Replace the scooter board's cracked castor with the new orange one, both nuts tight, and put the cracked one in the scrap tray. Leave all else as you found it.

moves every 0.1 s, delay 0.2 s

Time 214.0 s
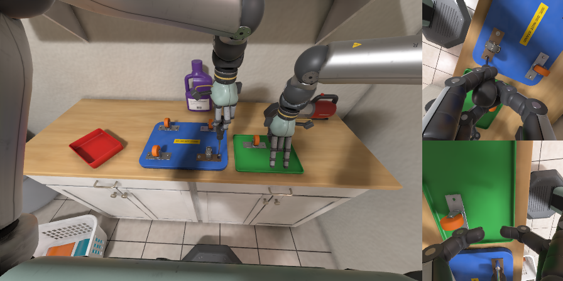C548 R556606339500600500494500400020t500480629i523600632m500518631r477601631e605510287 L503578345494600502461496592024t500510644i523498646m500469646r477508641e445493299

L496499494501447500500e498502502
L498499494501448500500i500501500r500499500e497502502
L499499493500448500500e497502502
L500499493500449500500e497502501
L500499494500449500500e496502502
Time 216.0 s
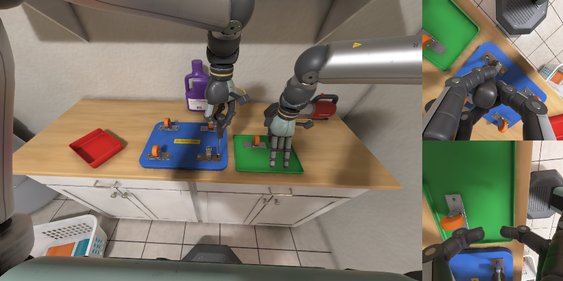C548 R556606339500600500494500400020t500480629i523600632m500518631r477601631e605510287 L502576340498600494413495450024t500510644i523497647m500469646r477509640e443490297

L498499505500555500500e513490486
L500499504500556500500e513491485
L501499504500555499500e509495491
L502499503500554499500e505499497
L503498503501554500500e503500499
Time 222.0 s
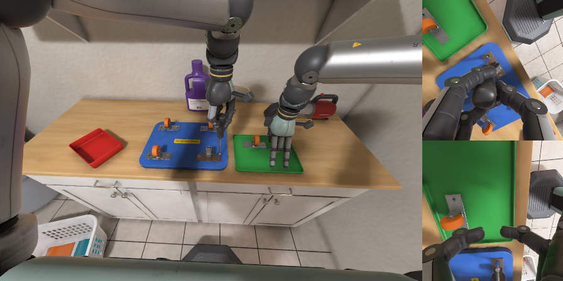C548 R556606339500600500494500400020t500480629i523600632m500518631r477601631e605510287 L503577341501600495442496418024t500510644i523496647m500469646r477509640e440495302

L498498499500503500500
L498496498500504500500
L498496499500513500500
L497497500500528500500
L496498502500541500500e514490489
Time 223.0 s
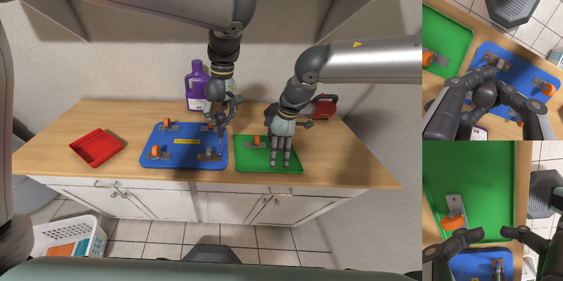C548 R556606339500600500494500400020t500480629i523600632m500518631r477601631e605510287 L502576342497600495403495476024t500510644i523496647m500469646r477509641e445490296

L500499503500555500500e515490485
L501499503500554500500e511493489
L502499502500554500500e505498497
L503499502500554500500e502500500
L503499501500555500500e500500499
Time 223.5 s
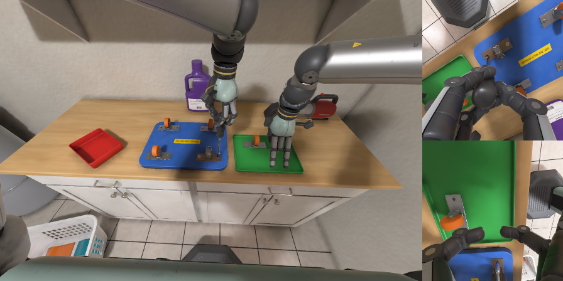C548 R556606339500600500494500400020t500480629i523600632m500518631r477601631e605510287 L502576344493600500429495570024t500510644i523496647m500469646r477509641e451484289

L503499500500555499500e498500500
L504499498500555499500e497499499
L504499497501554500500e497499499
L503499497501554500500e495500502
L503498496500555500500e493501503
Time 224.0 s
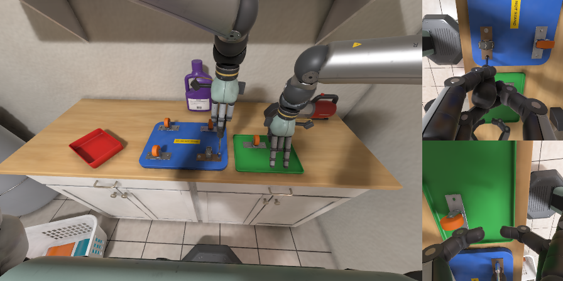C548 R556606339500600500494500400020t500480629i523600632m500518631r477601631e605510287 L505576345497600505524496597024t500510644i523496647m500469646r477509641e450483287

L501499495500555500500e494500501
L500500495500555500500e494500501
L500499494500555500500e493501503
L500499494500554500500e495500502
L499499494500555500500e496500501
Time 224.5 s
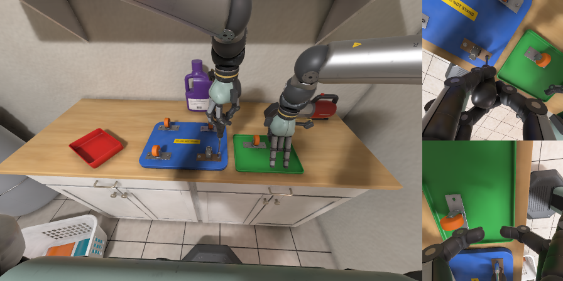C548 R556606339500600500494500400020t500480629i523600632m500518631r477601631e605510287 L507576343503600506595496530024t500510644i523496647m500469646r477509641e446483287

L497498494500554500500e496501502
L496498495500555500500e496503503
L495499496500554500500e498503504
L496499496500538500500e499503504
L498499498500516500500
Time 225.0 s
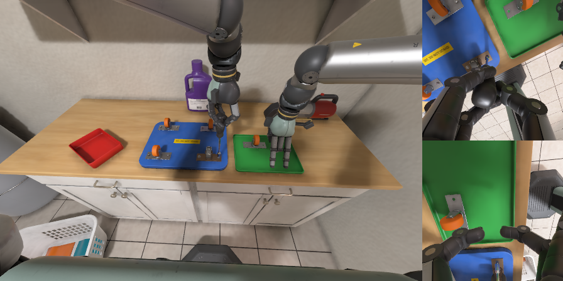C548 R556606339500600500494500400020t500480629i523600632m500518631r477601631e605510287 L506575341506600500575496434024t500510644i523496647m500469646r477509641e443482288

hold
hold
L499500498
L499500497
L499500498
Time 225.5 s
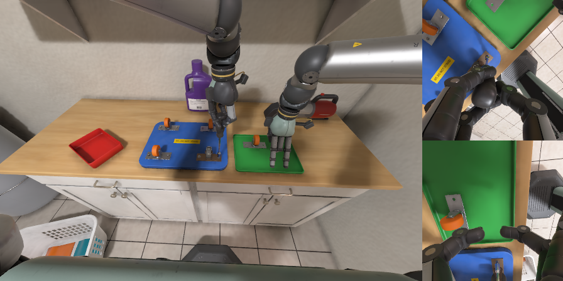C548 R556606339500600500494500400020t500480629i523600632m500518631r477601631e605510287 L506576340506600499557496418024t500510644i523496647m500469646r477509641e443483288

L499500498
L499503498
L499504499500498499500
L499503499500489500500
L500503500500477500500
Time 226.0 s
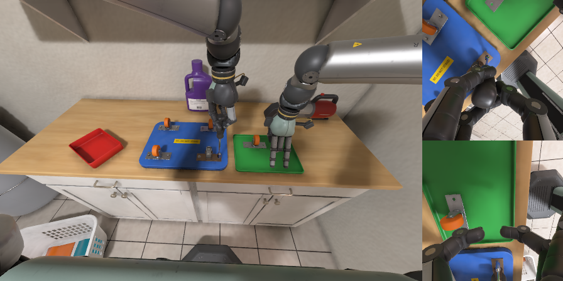C548 R556606339500600500494500400020t500480629i523600632m500518631r477601631e605510287 L506577340506600499557496418024t500510644i523496647m500469646r477509640e442483289

L501503502500462500500
L501503503500449500500
L500503503500443500500
L499503503500442500500
L498503504500443500500
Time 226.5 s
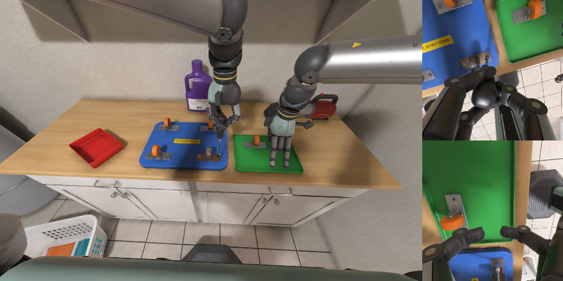C548 R556606340500600500494500400020t500480629i523600632m500518631r477601631e605510287 L507577342505600503595496469024t500510644i523496647m500469646r477509640e441486292

L498503504500442500500
L497503503500443500500
L496503503500442500500e506511511
L494503502500442500500e508506505
L494503501500442500500e509503502
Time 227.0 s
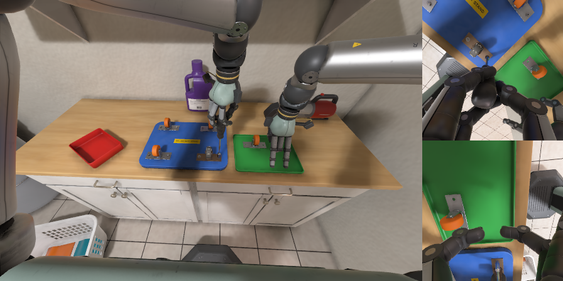C548 R556606339500600500494500400020t500480629i523600632m500518631r477601631e605510287 L506577344500600506573496568024t500510644i523496647m500469646r477509640e442492298

L494503500500442500500e509502501
L494503499500442500500e508501500
L493503498500443500500e507500498
L493503497500442500500e504502500
L494503496500443500500e502503503
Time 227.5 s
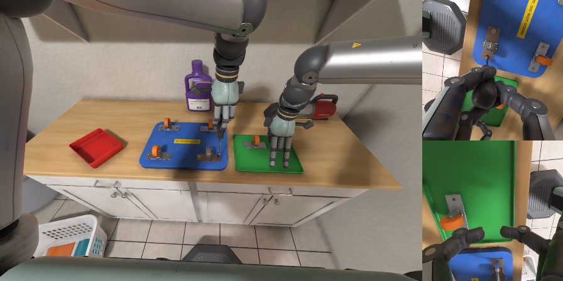C548 R556606339500600500494500400020t500480629i523600632m500518631r477601631e605510287 L504577345495600503475496597024t500510644i523496647m500469646r477509640e446492299

L495503495500442500500e501502503
L495503495500442500500e500501502
L496503494499442500500e496505505
L498503494499443500500e494506506
L499503494500445500500e493507508
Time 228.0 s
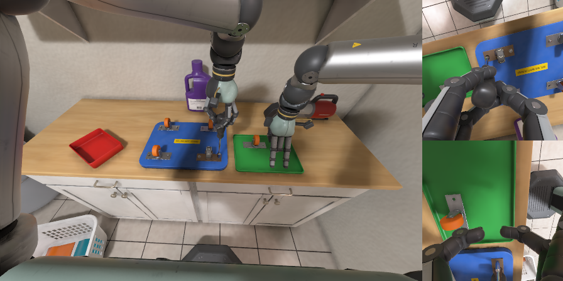C548 R556606339500600500494500400020t500480629i523600632m500518631r477601631e605510287 L502577343495600497403496525024t500510644i523496647m500469646r477509640e446492298

L499503494500445500500e492507508
L500503494499445500500e491507507
L501503494499445500500e491511510
L502503495499445500500e490514512
L501501497500466500500e495507506
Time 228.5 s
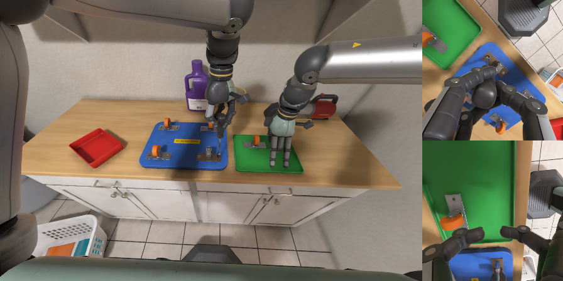C548 R556606339500600500494500400020t500480629i523600632m500518631r477601631e605511287 L502577341500600494428496430024t500510644i523496647m500469646r477509640e441494301

L499500498500494500500i500501500r500498502e503496497
L499498498500504500500
L499494498500504500500
L498495499500514500500
L496498501500530500500e510492493
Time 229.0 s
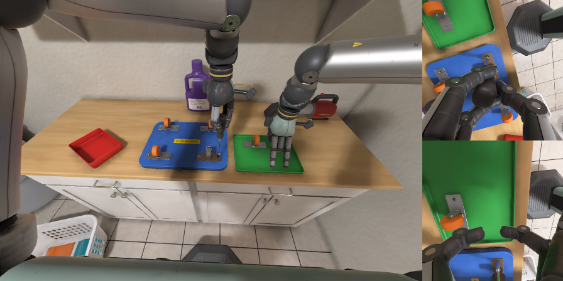C548 R556606339500600500494500400020t500480629i523600632m500518631r477601631e605510287 L503576340502600494457496410024t500510644i523496647m500469646r477509641e438495302

L496499502500543500500e514489489
L496498502500550500500e514490490
L497499503500553500500
L498499504500555500500
L499499504500556500500
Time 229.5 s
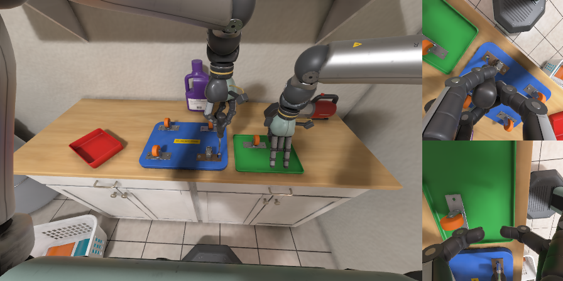C548 R556606339500600500494500400020t500480629i523600632m500518631r477601631e605511287 L502575341498600494410495457024t500510644i523496647m500469646r477509641e443491297

L499499503500555500500
L500499503501555500500r500499500e513490485
L501499502501554499500
L502499502500555500500e507496492
L503499501500555500500e504500498
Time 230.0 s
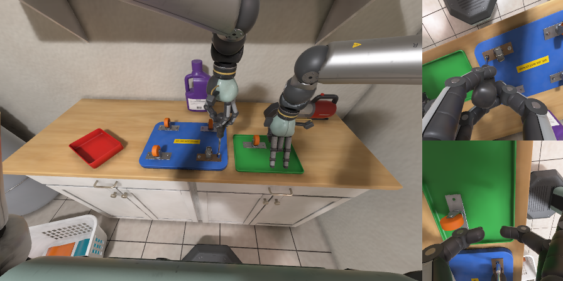C548 R556606339500600500494500400020t500480629i523600632m500518631r477601631e605510287 L502576344494600499417495555024t500510644i523496647m500469646r477509641e450485290

L503499501500554500500e500500501
L503499500500554500500e498499500
L504499499500555500500e497499500
L504499497500554500500e495500501
L503499496500555500500e493501502
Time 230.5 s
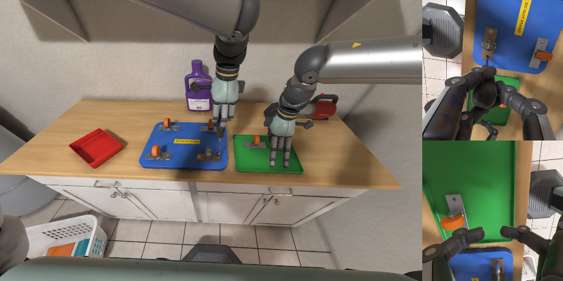C548 R556606339500600500494500400020t500480629i523600632m500518631r477601631e605510287 L504576345495600505505496600024t500510644i523496647m500469646r477509641e451484287

L502499495500556500500e494500500
L501499495500555500500e493499500
L501498495500554500500e492501503
L501499495500555499500e493500502
L499499494500554500500e494500501
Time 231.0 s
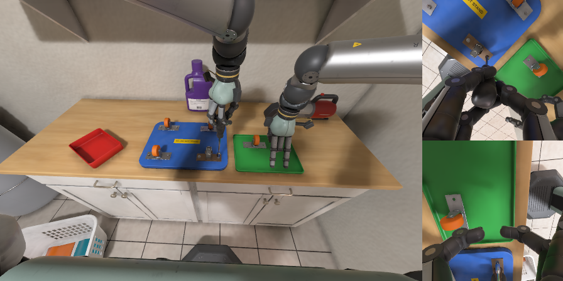C548 R556606339500600500494500400020t500480629i523600632m500518631r477601631e605510287 L506575343501600506588496547024t500510644i523496647m500469646r477509641e447483287

L498498494500555500500e495501502
L497499494500555500500e495502504
L496499495500554500500e497501502
L496499495500554500500e500501501
L497499496500536500500
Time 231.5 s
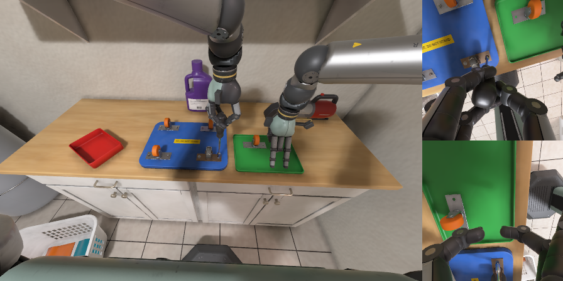C548 R556606339500600500494500400020t500480629i523600632m500518631r477601631e605511287 L506576341506600502586496449024t500510644i523496647m500469646r477509641e443482287

L498499498500514500500
L498499499500503500500
hold
hold
L499499499
hold
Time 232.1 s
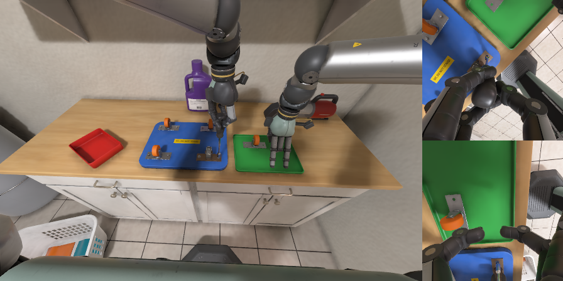C548 R556606339500600500494500400020t500480629i523600632m500518631r477601631e605510287 L505576340506600499557496418024t500510644i523496647m500469646r477509641e443482287

L499500499
L499501499
L499502499
L499504499
L499503499501491500500
L500501500500480500500
L501499501500465499500
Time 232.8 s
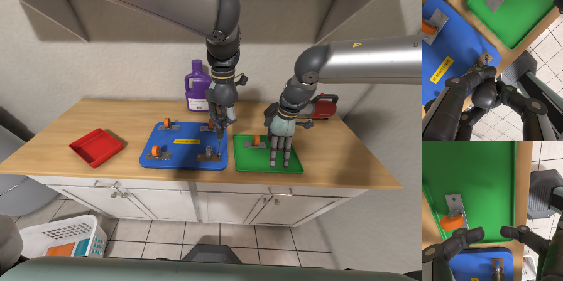C548 R556606339500600500494500400020t500480629i523600632m500518631r477601631e605510287 L506577340506600499557496418024t500510644i523496647m500469646r477509641e443483288

L501499502500451500500
L501499503500445500500
L501499504501444500500
L499499504500443500500
L498499503500444500500
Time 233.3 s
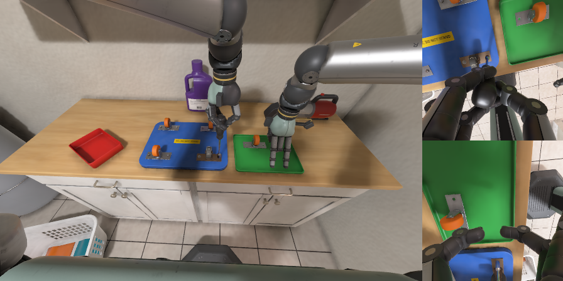C548 R556606339500600500494500400020t500480629i523600632m500518631r477601631e605510287 L507577342505600503597496475024t500510644i523496647m500469646r477509641e441486292

L497499503500443500500
L496499502500443500500e508509509
L496499502500443500500e508509508
L495499501500443500500e510505504
L494499500500443501500e511501500
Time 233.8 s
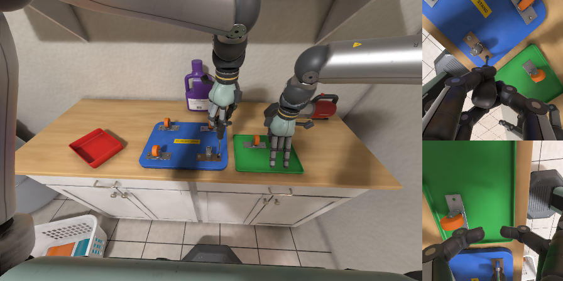C548 R556606339500600500494500400020t500480629i523600632m500518631r477601631e605510287 L506577344500600506568496573024t500510644i523496647m500469646r477509641e443492298

L494499499500444501500e509501500
L494499498500443500500e507501500
L494499498500443500500e505500498
L494499497500443500500e503500499
L495499495500444500500e501501500
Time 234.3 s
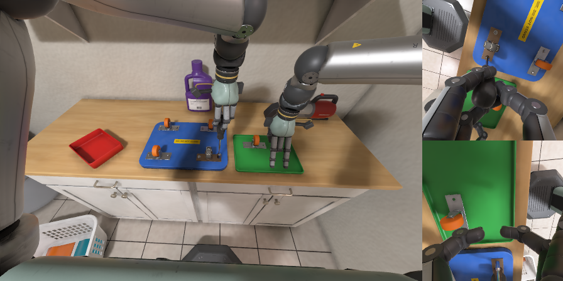C548 R556606339500600500494500400020t500480629i523600632m500518631r477601631e605511287 L503577345494600502469496595024t500510644i523496647m500469646r477509641e446493299

L495499495500443500500e498502502
L496499494500443500500e496503503
L498499494500443500500e494505506
L499499494500445500500e493505506
L500499494500446500500e491506507
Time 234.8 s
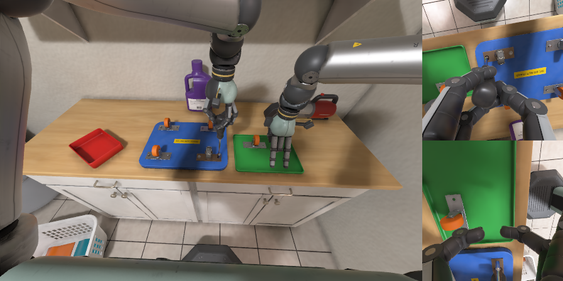C548 R556606339500600500494500400020t500480629i523600632m500518631r477601631e605510287 L501577343495600496402496519024t500510644i523496647m500469646r477509641e445492299

L500499494500446500500e491506506
L501499495500445500500e491506505
L502499495500445500500e490509508
L502498496500461500500e494506505
L500496498500489499500e501496496
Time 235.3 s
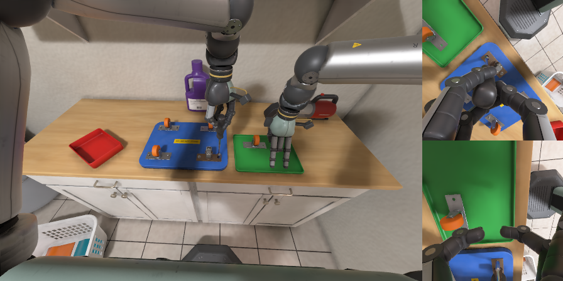C548 R556606339500600500494500400020t500480629i523600632m500518631r477601631e605510287 L502577341500600494433496426024t500510644i523496647m500469646r477509641e440495301

L499495499500504500500e505492492
L499493499500504500500e505494495
L498495499500512500500
L496497501500527500500
L496499502500540500500
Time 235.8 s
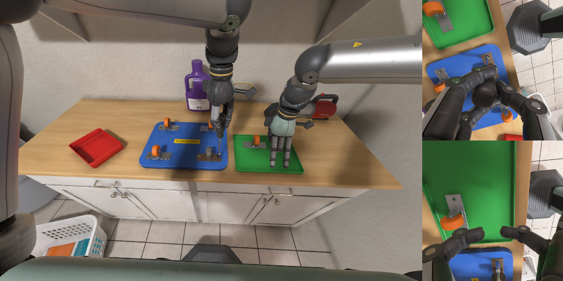C548 R556606339500600500494500400020t500480629i523600632m500518631r477601631e605510287 L503576340502600494457495410024t500510644i523496647m500469646r477509641e439494301

L497499502500549499500
L497499502501553500500
L497499503501555500500
L498499503500555500500
L499499504500555500500e517490485
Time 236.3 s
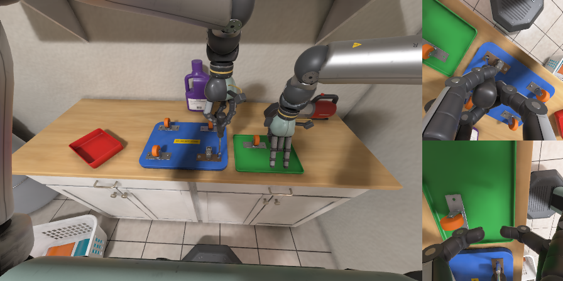C548 R556606339500600500494500400020t500480629i523600632m500518631r477601631e605510287 L502575341498600494407496463024t500510644i523496647m500469646r477509641e444489296

L500499504500554500500e516490484
L501499503500555500500e511495490
L502499501500555500500e506499497
L503499501500555500500e502500500
L503499501500554499500e500500500
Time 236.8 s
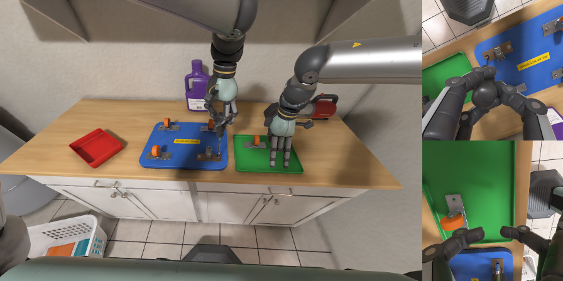C548 R556606339500600500494500400020t500480629i523600632m500518631r477601631e605510287 L502575344493600499421496561024t500510644i523496647m500469646r477509641e451484288

L503499500500555499500e499500500
L503499499501555500500e497500501
L504499498501554500500
L504499496500555500500e496499500
L503498496500555500500e493501503
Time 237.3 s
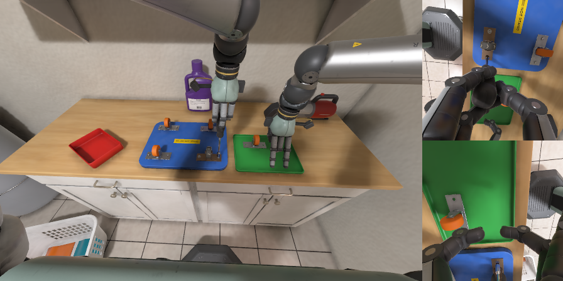C548 R556606339500600500494500400020t500480629i523600632m500518631r477601631e605510287 L504575345496600505511496599024t500510644i523496647m500469646r477509641e450483287

L502499495500554500500e493500501
L500499495500555500500e493499501
L500498494500555500500e492501503
L499499494500555500500e494500502
L498499494500554500500e495501501
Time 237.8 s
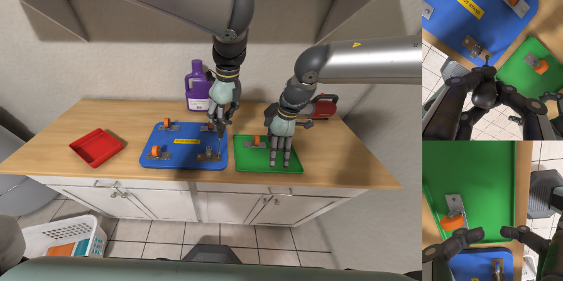C548 R556606339500600500494500400020t500480629i523600632m500518631r477601631e605510287 L506575343502600506591496542024t500510644i523496647m500469646r477509641e447482287

L498498494500555500500e495501502
L497499494500555500500e496502503
L496499496500554500500e497502504
L496499497500541500500e499502503
L497499498500518500500
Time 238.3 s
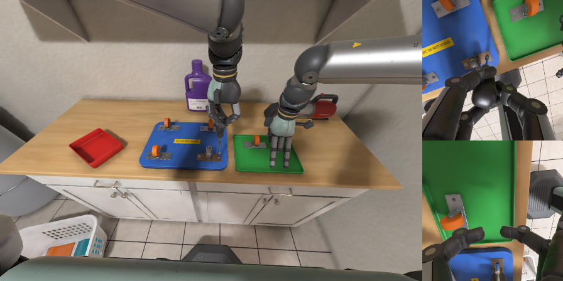C548 R556606339500600500494500400020t500480629i523600632m500518631r477601631e605510287 L506575341506600502583496444024t500510644i523496647m500469646r477509641e443482287

hold
hold
L499499498500504500500
L499499497500508500500
L499499498500506500500
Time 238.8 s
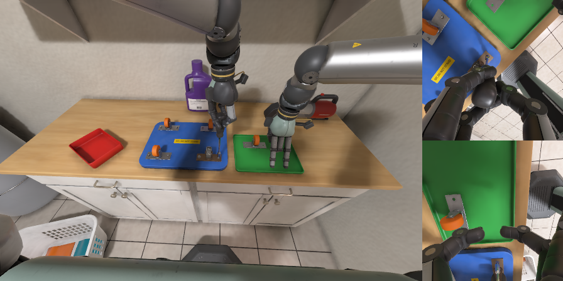C548 R556606339500600500494500400020t500480629i523600632m500518631r477601631e605510287 L505575340506600499557496418024t500510644i523496647m500469646r477509641e442482288

hold
L499500499
L499501499
L499503499
L499504498500499500500
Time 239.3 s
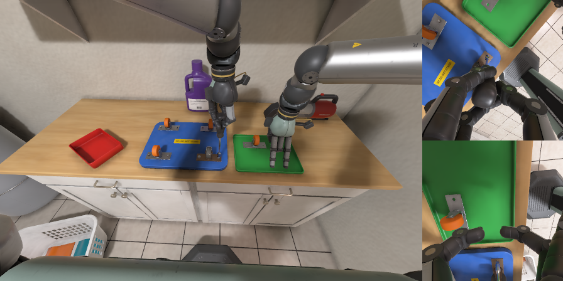C548 R556606339500600500494500400020t500480629i523600632m500518631r477601631e605510287 L506576340506600499550496414024t500510644i523496647m500469646r477509641e443482287

L499503499500489500500
L500503500500477500500
L501503501500461500500
L501503502500449500500
L501503503500443499500
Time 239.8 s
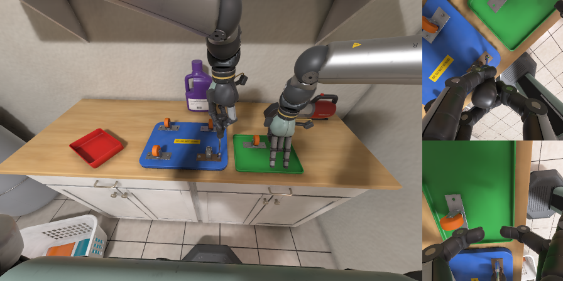C548 R556606340500600500494500400020t500480629i523600632m500518631r477601631e605511287 L506576340506600500564496423024t500510644i523496647m500469646r477509641e442483289

L500503504500441499500
L499503504499441500500
L498503503499442500500
L497503503500441500500
L496503503500441500500e507511511
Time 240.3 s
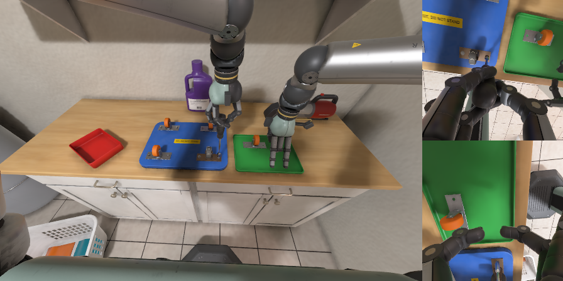C548 R556606340500600500494500400020t500480629i523600632m500518631r477601631e605511287 L507576343504600505599496514024t500510644i523496647m500469646r477509640e442489295

L495503502500442500500e508510509
L494503501500441500500e509506504
L493503501500442500500e510501499
L493503500500442500500e509500499
L494503498500441500500e508501500
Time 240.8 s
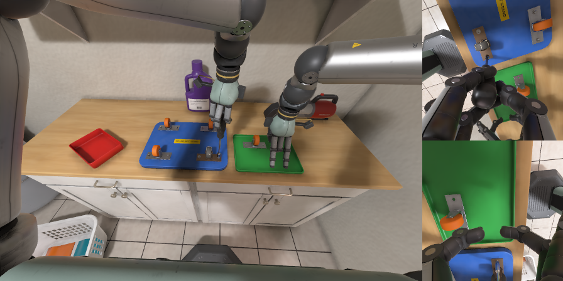C548 R556606339500600500494500400020t500480629i523600632m500518631r477601631e605511287 L505576345497600506533495594024t500510644i523496647m500469646r477509640e444493299

L494503497499441500500e505502502
L494503496499440500500e503502502
L494503496500442500500e501501501
L495503494500441501500e498504504
L496503494500443500500e496506506
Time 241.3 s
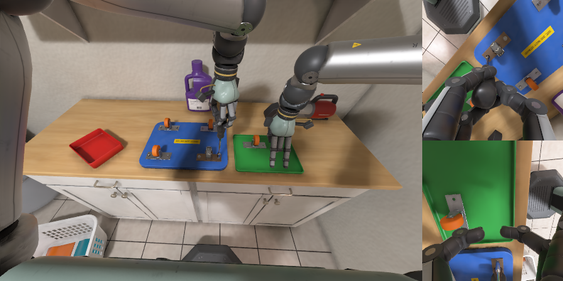C548 R556606339500600500494500400020t500480629i523600632m500518631r477601631e605511287 L503576344494600500432496573024t500510644i523496647m500469646r477509641e447492298

L497503494500442500500e493508508
L498503494499444500500e493507507
L500503494499443500500e492508509
L501503494499444500500e491506507
L501503494500444500500e490508508
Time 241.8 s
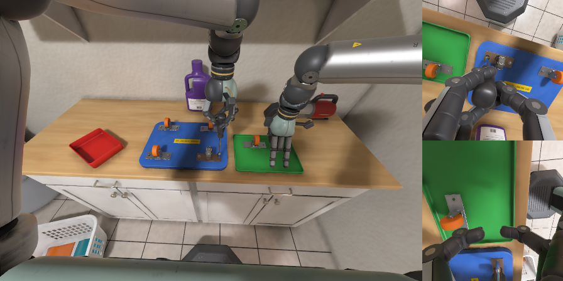C548 R556606339500600500494500400020t500480629i523600632m500518631r477601631e605510287 L502576342497600495403496476024t500510644i523496647m500469646r477509640e443493300

L502502495500445500500e490512510
L501501497499466500500e496506505
L499500498499493500500e503496497
L498498498500504500500
L498496498500504500500
